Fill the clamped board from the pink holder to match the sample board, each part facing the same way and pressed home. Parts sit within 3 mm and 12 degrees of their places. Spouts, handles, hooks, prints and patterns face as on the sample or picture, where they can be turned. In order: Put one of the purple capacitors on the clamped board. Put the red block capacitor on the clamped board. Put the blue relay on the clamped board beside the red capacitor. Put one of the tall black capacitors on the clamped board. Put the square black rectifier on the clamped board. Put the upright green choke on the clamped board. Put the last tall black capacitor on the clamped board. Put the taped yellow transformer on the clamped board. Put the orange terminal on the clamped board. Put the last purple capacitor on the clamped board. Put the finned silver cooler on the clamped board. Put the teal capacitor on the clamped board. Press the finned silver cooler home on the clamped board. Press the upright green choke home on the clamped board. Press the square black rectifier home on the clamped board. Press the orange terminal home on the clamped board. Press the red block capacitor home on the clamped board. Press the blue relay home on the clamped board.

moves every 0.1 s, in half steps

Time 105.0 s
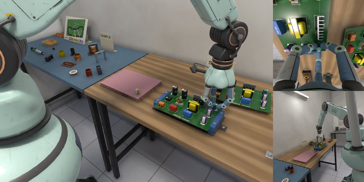C534 R565605379503600500594497534014t500487646i513507646m486508645e505480360

R500472500
R493456507t500497500i502501500m500500501
R484448518501500501500t500496501m500500501
R466462534i502501501
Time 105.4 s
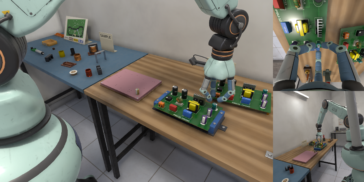C534 R564596380503600501594497534020t500482646i516509646m483509646e501475360

R452484545500498503500t500498501m499501501
R460496540m499501500
R475502526t500499500i501501500
R488504511
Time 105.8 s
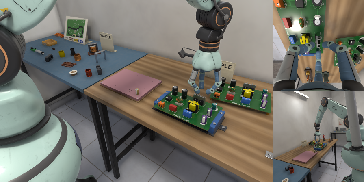C534 R555594388502600501594498535023t500480647i517510647m483510646e497471364

hold
hold
R501500499499500501500t500505500i496497500m504498500
R500498500
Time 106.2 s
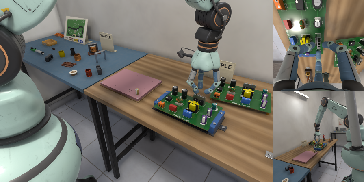C534 R555595388501600500594499535020t500482647i516509647m484509646e497471364

R500498500t500505500i495497500
Rt500505500i495497500m504498500
R500506500t500505500i495497500m504498500
R500512500t500505500i495497500m504498500
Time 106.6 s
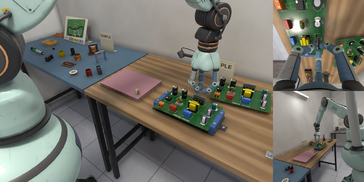C534 R555595388501600500594499535008t500489647i510506647m488507646e497471364

R500514500t500505500i495497500m504497500
R500514500t500505500i495497499m504497500
R500518500t500505500i495497499m504497500
R500522500i496498499m504497500
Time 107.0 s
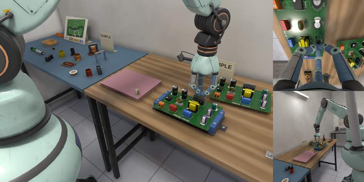C534 R555598389501600500594499535000t500493647i507504647m492505647e498473365

R500526500t500502499i498499499m503498499
R500536500t500513493i484491490m515492490
R500538500t500523485i472484477m527485478
R500534500t500530479i465479467m533481468
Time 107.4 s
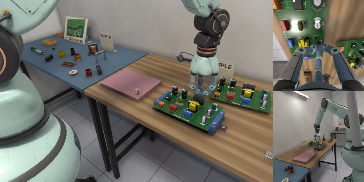C534 R555599389501600501594499535000t500495646i505504646m494504646e499474365

R501520499t500528480
R503508500
R501496499
R497486500500500500500i467480468m532481470
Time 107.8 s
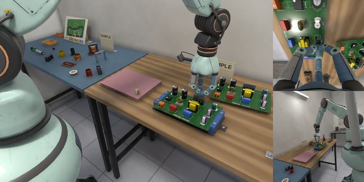C534 R555598388500600500594499535000t500495646i505504646m495504645e499474365

R480478499
R462478500
R442486499
R426498500
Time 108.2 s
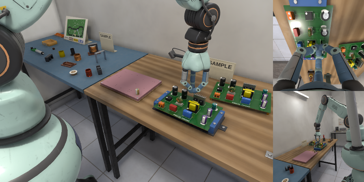C534 R545595388501600501594499535000t500495646i505504646m495504645e494467364

R435508500
R450516500
R473518500t500522485i472483476m526484477
R490514501t500516490i479487484m520489485
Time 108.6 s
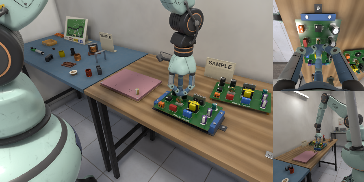C534 R536598388501600500594499535000t500495646i505504646m494504646e490464365

R499508499t500510494i486492491m512493492
Rt500503498i494497497m504498498
Rt500501499i497499498m502499499
hold
R501502501
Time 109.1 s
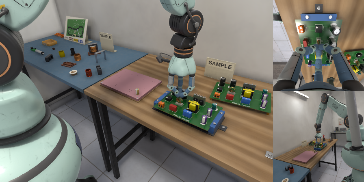C534 R536598388500600500594499535000t500493646i506505647m493505646e490465365

R501510501m503499498
R499520501t500503498
R499526501
R499530499t500506497i493496496m506497496
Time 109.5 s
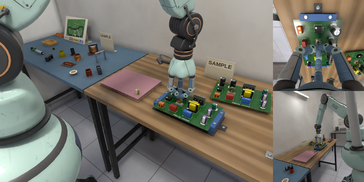C534 R536600389501600501594499535000t500493646i506504646m492504646e491466366

R499532499m507497497
R499530499
R499518499t500507498i492495497m507496497
R499504499t500506498i493496497m506497497
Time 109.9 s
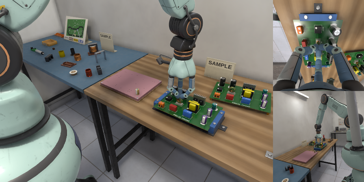C534 R536600389501600501594499535000t500493646i506505646m492505646e491466366

R499496501t500507498i492495497m507496497
R499490501500496500500i492494496m507496497
R490484507500484500500t500507497i491493495m508495496
R483486513500470500500t500508496i490493494m509494495
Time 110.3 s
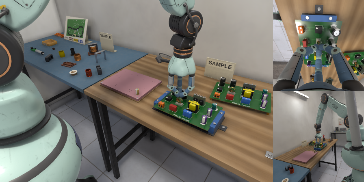C534 R535598389500600501592499540000t500494647i506505647m493504646e490465366

R475494523500454500500t500509495i489492493m510494494
R469504529500442500500t500510495i488492493m511493494
R471516524500448500500t500511495i487491492m512493493
R477524519500460500500t500512494i486491491m513492492
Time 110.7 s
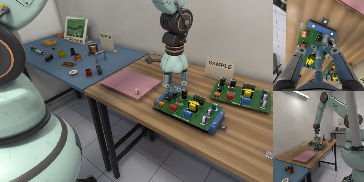C534 R529599394501600501571499570000t500494647i505504647m493504646e487464369

R488526511500478500500t500509495i488492493m511494494
R496520504t500503498i495496497m504498498
R500510500i496497497
Rm504498498
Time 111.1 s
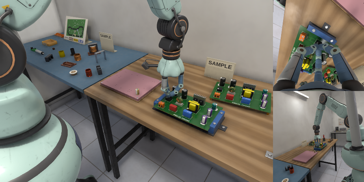C534 R528603396501600500564499577000t500493647i506504647m493504647e489466371

Ri495497497
hold
R500502500
R499512501
R499522501
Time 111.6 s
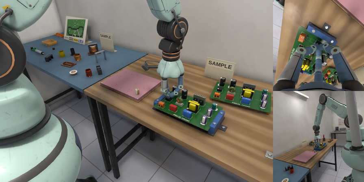C534 R528604396501600501564499577000t500494647i506505647m493504647e489467371

R500528500
R499534499t500514492i483490488m516491489
R499536499t500521486i474485479m525486480
R500532500t500521487i474484479m525485480
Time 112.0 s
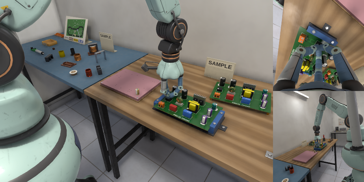C534 R528605396501600501564499577000t500495645i505505645m494504645e490468372

R501520501t500521487i474483479m525485480
R501506501t500522487i473482478m526484479
R500494500t500523486i472482477m527484478
R496484496t500524484i471482475m528483476
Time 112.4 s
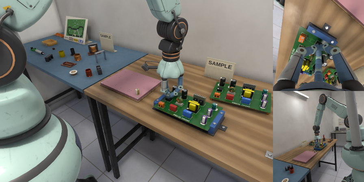C534 R528604396500600500564499577000t500495646i504504646m494504646e489467371

R484472480i470481473m529483475
R470470465t500525482i470481472m529483474
R465484459t500526482i469480471m530482473
R466504461t500526481i468480470m531482472
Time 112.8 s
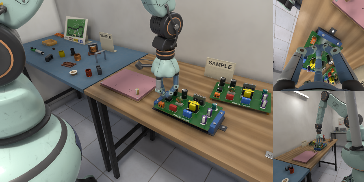C534 R521600388501600501564499577000t500496646i504504646m494504646e485461367

R480512475t500527480i468479468m532481470
R493512490i467479468
R499508499t500522484i472483475m527484477
Rt500516490i479487484m520488485
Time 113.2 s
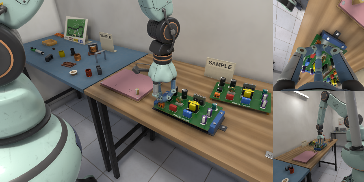C534 R520602386501600501564499577000t500495646i504505646m494504646e485461366

R500500500t500510494i487491491m512492492
Rt500503498i495496497m504497497
R500502500t500501498i497498498m501498498
R500510500
R500520500i497498498
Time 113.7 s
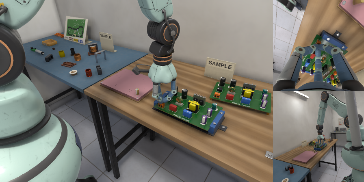C534 R520602386501600500564499577000t500493646i505505646m492504646e486462367

R500526500500498500500
R499532499t500508496i491495495m509495495
R500534500500500500500t500519490i478487484m522488485
R500530500t500527482i468481471m532482472
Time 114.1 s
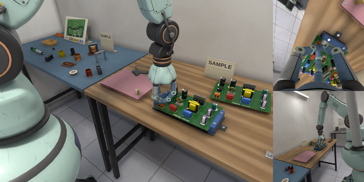C534 R519603386501600501564499577000t500494644i504505645m493503645e487462367

R501518501t500527482i468480470m532482471
R503504503
R504494502
R506486497t500500502i501498502m501500502
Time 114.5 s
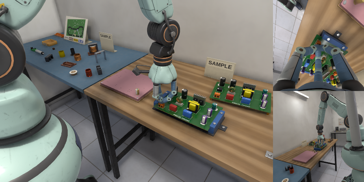C534 R520603386501600501564499577000t500495645i503505645m493503645e486462367

R519480488t500501502i500497502m502500502
R533482477m503499501
R543492473t500510495i489492493m512494493
R542502475t500517490i480487485m521489486
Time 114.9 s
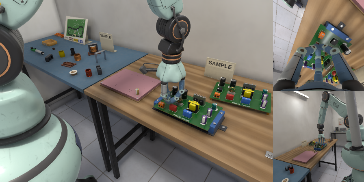C534 R527600381501600501564499577000t500494647i505505648m493503647e487461363

R526506484t500523485i473483477m528485478
R510506493t500529479i467479467m534481468
Rt500524483i472482474m529484475
Rt500517488i478486482m522488483
Rt500511493i486490490m515493490
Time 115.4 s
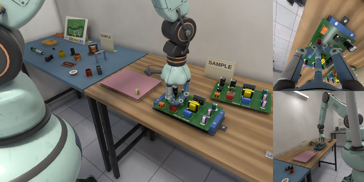C534 R530601380501600501564499577000t500495647i504505647m493503647e489463362

Rt500504497i494495496m507498496
R500502500t500503498i497497497m504499497
R500510500t500503498
R499520499
R500528500
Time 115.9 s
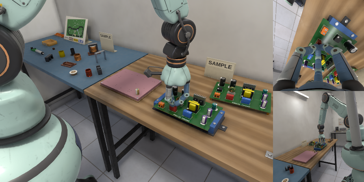C534 R529602380501600501564499577000t500493646i505505646m492504646e490463363

R500534500t500514492i483489489m517491489
R500534500t500524485i472482476m529484477
Rt500529480i467479468m534481469
R501520501
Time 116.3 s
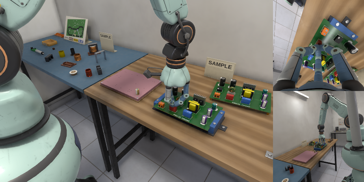C534 R529602379501600501564499577000t500495645i504505645m493503645e491464363

R501506501
R501496501
R504490499m534481469
R512484492t500528480i467478468m535481469
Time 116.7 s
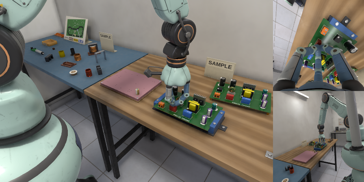C534 R530602380501600500564499577000t500496645i503505645m493503645e490463363

R522486482
R534492472m535481468
R542498466
R537502469
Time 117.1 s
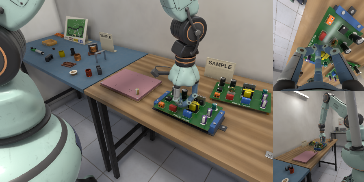C534 R536600374501600501564499577000t500496646i503505646m493503646e492463359

R528504477
R515506486t500523484i473481474m530484475
R506506495t500517489i479486483m523489483
Rt500511494i487490491m515493491
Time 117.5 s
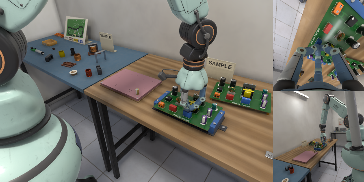C534 R540601371501600501564499577000t500495646i503505646m493503646e494465357

Rt500504498i495495497m507498497
Rt500502498i497497498m504499498
hold
R500502500
R500512500
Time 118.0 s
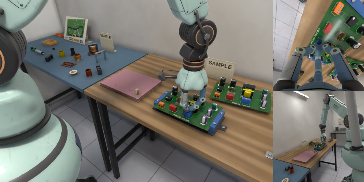C534 R540601371501600501564499577000t500493646i505505647m492504647e494465357

R500522500
R500528500
R500536500t500509496i491494494m511496494
R499536499t500519489i478487483m523488483
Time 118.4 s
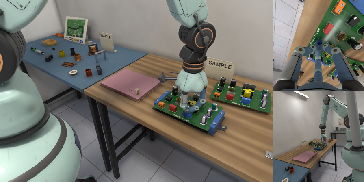C534 R540602371502600501564498577000t500494645i504505645m492503646e496466358

R500532500t500528481i468481470m534482470
R500520500t500528480i468479468m534482469
R501504501i468479469
R500488503t500527481m534482470
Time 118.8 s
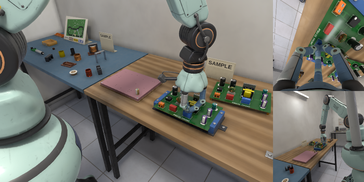C534 R540602371501600500564499577000t500495645i503505645m493502645e495466358

R499474501t500528481
R499468499i468478468m535481469
R500474500
R501486501t500528480
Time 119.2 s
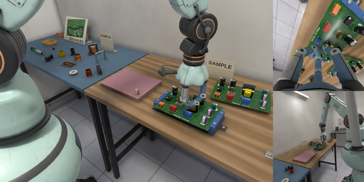C534 R540596371501600501564499577000t500496646i502505646m493502646e492463357

Rm535481468
hold
Rt500526482i470480471m533483471
R500498500t500522485i474482476m529486476
R501490501t500508492i487490487m516493487
R501474504t500481500i514506499m490509499
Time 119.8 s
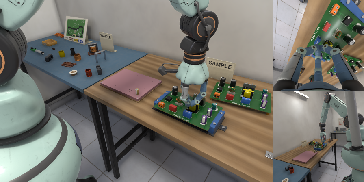C534 R540596371501600501564499577000t500495646i503505646m493503646e491462356

R502446514t500468501i532517501m471519501
R505424523t500465502i532518503m469521503
R506428527t500476500i525513501m477514501
R508446526t500489500i511506500m490506500
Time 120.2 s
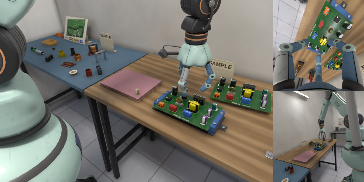C534 R541581375501600501564499577065t500459647i534521647m465521647e484455356

R505474517t500497500i505502500
R504492510i501500500m499500500
hold
Rt500501500m500499500
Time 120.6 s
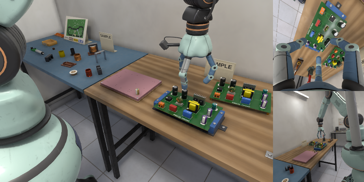C534 R542578378501600501564499577072t500456647i538523647m462523647e483455356

hold
Rt500501500i500499500m501499500
hold
hold
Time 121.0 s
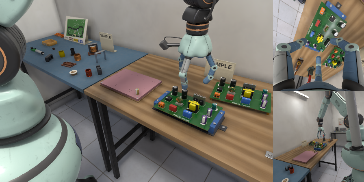C534 R542578378501600501564499577071t500457647i538522647m462522647e483455356

hold
hold
